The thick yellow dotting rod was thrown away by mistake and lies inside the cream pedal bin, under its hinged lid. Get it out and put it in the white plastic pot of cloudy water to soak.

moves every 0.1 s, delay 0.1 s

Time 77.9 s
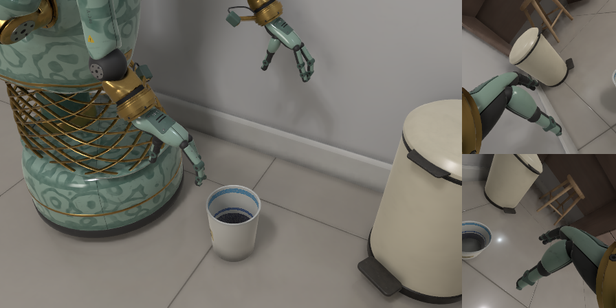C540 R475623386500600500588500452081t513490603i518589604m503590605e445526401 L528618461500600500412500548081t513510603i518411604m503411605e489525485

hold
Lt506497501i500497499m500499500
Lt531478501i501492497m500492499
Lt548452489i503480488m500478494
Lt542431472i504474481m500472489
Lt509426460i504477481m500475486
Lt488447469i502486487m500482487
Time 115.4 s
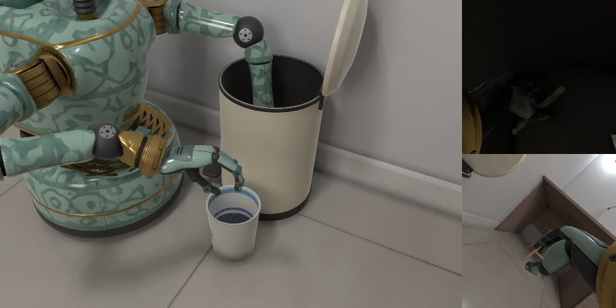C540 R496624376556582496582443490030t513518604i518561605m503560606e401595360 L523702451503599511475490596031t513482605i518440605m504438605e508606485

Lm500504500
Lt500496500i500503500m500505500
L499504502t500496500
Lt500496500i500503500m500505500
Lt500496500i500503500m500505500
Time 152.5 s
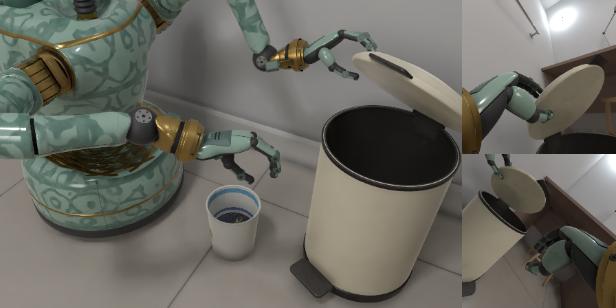C540 R510617376555584497584445493030t512518604i517560605m503560605e415586361 L558599430571528435446581475038t512486604i518436605m503436605e490564474

L482526483512506496500i500499500
L486523487511504497500
R499499500 L490521490509503498500
L492520491508502498500e503512493
L493517494507501499500t501499500e505510497
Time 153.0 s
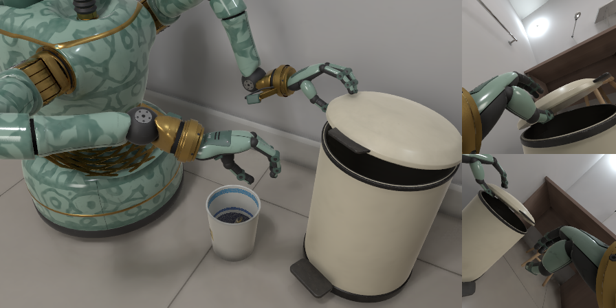C540 R510617376555584497584445493030t512518604i517560605m503560605e415586361 L550613421567536436450587497039t512487604i518436605m503436605e489571466

R500500501 L494513498505501499500t501498500e505507500
L494509501e504505500
L494506502
L495505503
L496506502
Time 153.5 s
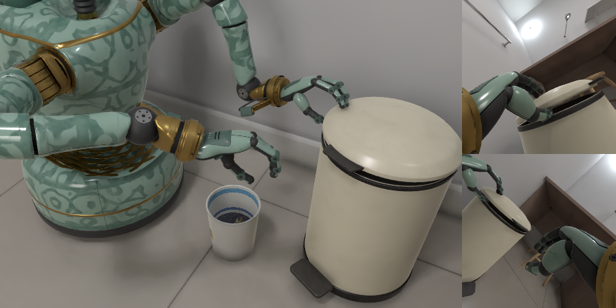C540 R510617376555584497583445493030t512518604i517560605m503560605e415586361 L547618421567539437452588503034t513482604i518436605m503436605e491574465

L496507502t499504501
L495507503t499507501
L493506504t499510501
L490504505t498512501m500503500
L487498507t498508501m500501500
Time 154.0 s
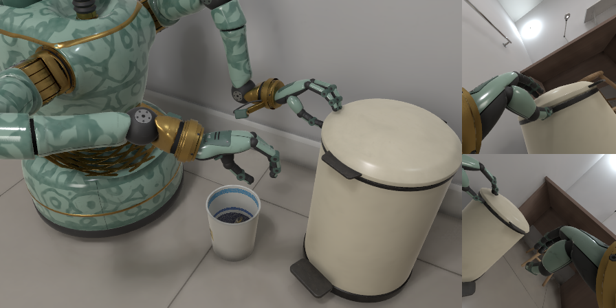C540 R510617376554584497584445493030t512518604i517560605m503560605e415586361 L544621422567540437452587503036t514484605i518436605m503435605e491575464

L483491510t499501500
L479487512499500501500t500498500
L475484514
L476485514499501501500
L481488511499501501500
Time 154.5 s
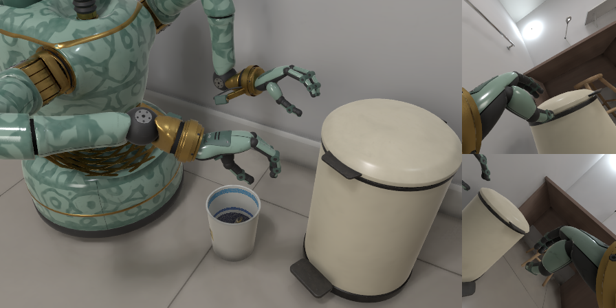C540 R510617376555584497583445493030t512518604i517560605m503560605e415586361 L533615428567540437451587503039t513487605i518436605m503436605e487568466

L489493506
hold
hold
L499507498503498502500t500502500i500498500m500497500
L498515495508496505500t500510500i500489500m500489500e501502499
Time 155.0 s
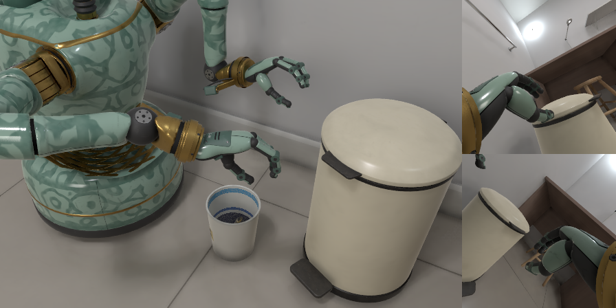C540 R510617376555584497584445493030t512518604i517560605m503560605e415586361 L529613430566541437450586503038t513487605i518435605m503436605e485564467

L498521493511496506500e504504500
L499524491513495506500e502505496
L499524490513495505500m500497500e503508494
L498524490513497503500e506511495
L499524491513498500500e508516494
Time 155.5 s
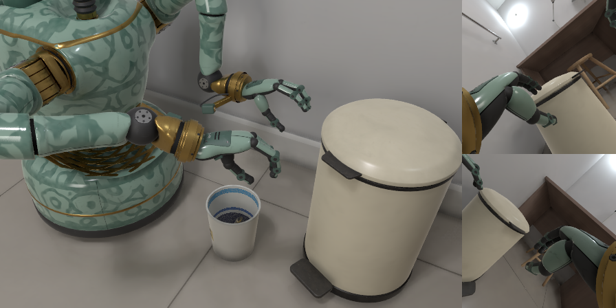C540 R510617376555584497583445493030t512518604i517560605m503560605e415586361 L528626426566559454441579516059t513496605i518425605m503425605e486567466

L500523490512499498500e508519492
L501523490512500497500e508521492
L501523490512500496500e507522492
L500523490512500496500e507523493
L500522490512500496500e506522494
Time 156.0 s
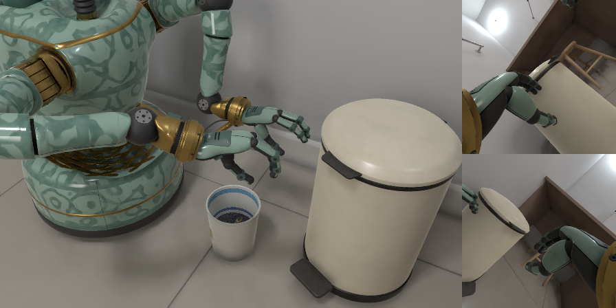C540 R510617376555584497584445493030t512518604i517560605m503560605e415586361 L529639420570565470444576534059t513496605i518425605m503424605e490577462

L501522490512500496500e505524494
L501522490512500496500e503523494
L501523490512500496500e502525494
L502522491511500496500e502524496
L504518492509501496500e503521499
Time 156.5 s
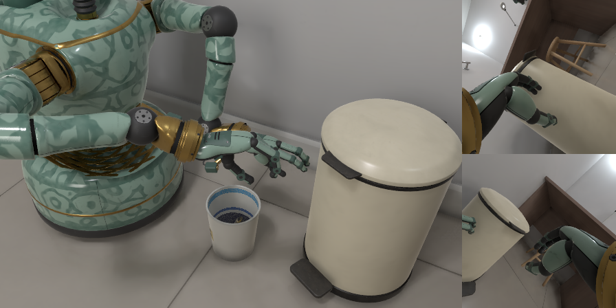C540 R510617376555584497584445493030t512518604i517560605m503560605e415586361 L530652415575564485450570550059t513496605i518425605m503424605e492589458

L506514494507501497500e505520502
L510509497504500499500e509515508
L515504499e510511510
L521501500
L527499500
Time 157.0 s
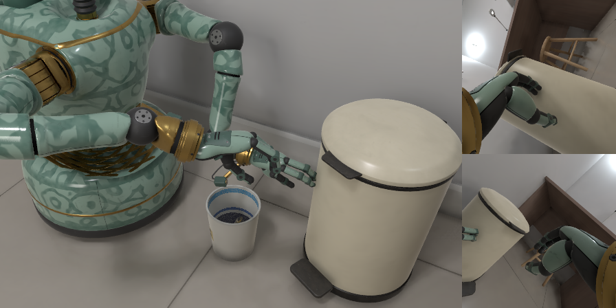C540 R510617376555584497583445493030t512518604i517560605m503560605e415586361 L535657413577563490452567557057t513496605i518425605m504428604e495598460

L531499500500501500500m500495501
L530499500m500494501
L530498500m499493501
L531497500m499493501
L531496500499501500500m499492501
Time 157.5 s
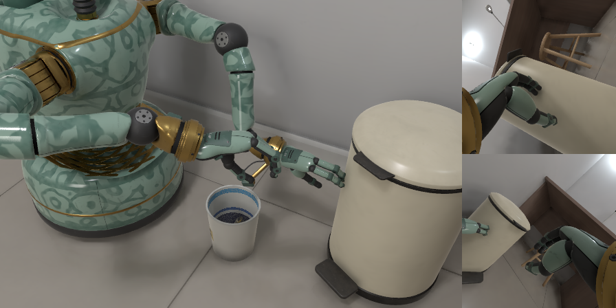C540 R510617376554584497584445493030t512518604i517560605m503560605e415586361 L551657412577563490453567558057t513496605i518425605m504428605e498601463

L531496500m499491501
L531497499m499491501
L530497500m499490501
L526496500
L522496500500501500500m499490500
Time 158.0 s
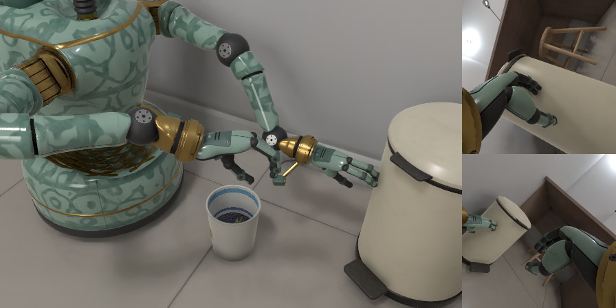C540 R510617376555584497584445493030t512518604i517560605m503560605e415586361 L567656412577563489454567558059t513497605i518425605m504426605e499607465

L512498500
L504498501
Lm499494500
Lm499495500
L498498501t500501500i500499500m499494500
L489494503499500501500
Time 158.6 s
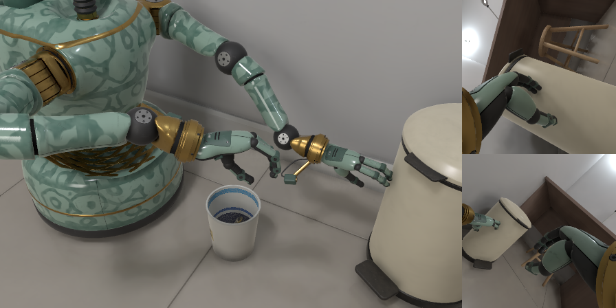C540 R510617376555584497583445493030t512518604i517560605m503560605e415586361 L571655411577563489454567559060t513497605i518425605m503422605e498612465

L478489506t500501500
L469484509500501501500m500503500
L464481511m501506500
L466476517500501500500e502460511
L471471522e502461517
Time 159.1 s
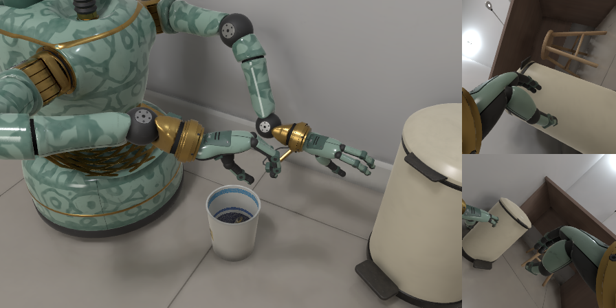C540 R510617376555584497583445493030t512518604i517560605m503560605e415586361 L559649415576564488454567559063t513498605i518424605m503420605e501595468

L477470524
L483473522500500501500m500501500
L488479518
L491485514
L495492508
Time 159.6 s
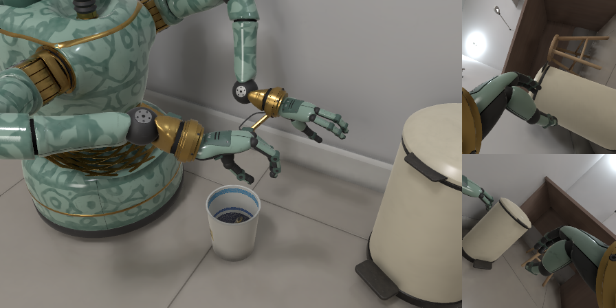C540 R510617376555584497583445493030t512518604i517560605m503560605e415586361 L548635426576564487454566559062t513498605i518424605m503423605e500576477

hold
hold
hold
hold
hold
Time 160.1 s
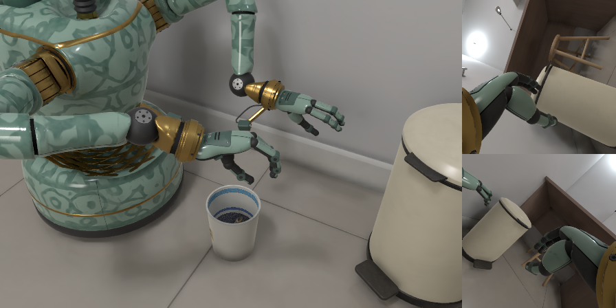C540 R510617376555584497584445493030t512518604i517560605m503560605e415586361 L547633428576564487454566559061t513498605i518424605m503423605e499574478

hold
hold
hold
hold
hold
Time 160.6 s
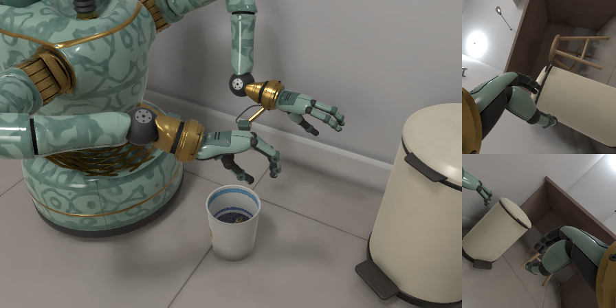C540 R510617376555584497583445493030t512518604i517560605m503560605e415586361 L547633428576564487454566559061t513498605i518424605m503423605e499574478

done
